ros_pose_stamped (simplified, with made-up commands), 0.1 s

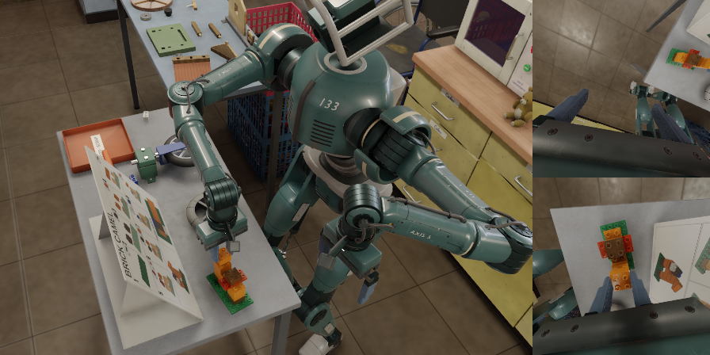R 433 96 118, 0 0 -100, 100 -2 0, 30. L 322 372 278, 0 0 -100, 0 -100 0, 110. Base. Camera 811 729 1129, -43 -55 -71, -82 57 5
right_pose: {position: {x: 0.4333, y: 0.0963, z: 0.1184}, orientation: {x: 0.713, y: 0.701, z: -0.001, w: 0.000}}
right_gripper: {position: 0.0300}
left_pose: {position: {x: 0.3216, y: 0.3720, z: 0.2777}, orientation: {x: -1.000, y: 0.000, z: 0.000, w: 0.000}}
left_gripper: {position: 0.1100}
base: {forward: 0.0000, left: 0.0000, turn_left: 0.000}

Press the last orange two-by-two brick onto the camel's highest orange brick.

right_pose: {position: {x: 0.4353, y: 0.0976, z: 0.1159}, orientation: {x: 0.711, y: 0.703, z: -0.001, w: -0.001}}
right_gripper: {position: 0.0200}
left_pose: {position: {x: 0.3214, y: 0.3716, z: 0.2780}, orientation: {x: -1.000, y: -0.001, z: 0.000, w: 0.000}}
base: {forward: 0.0000, left: -0.0001, turn_left: 0.000}
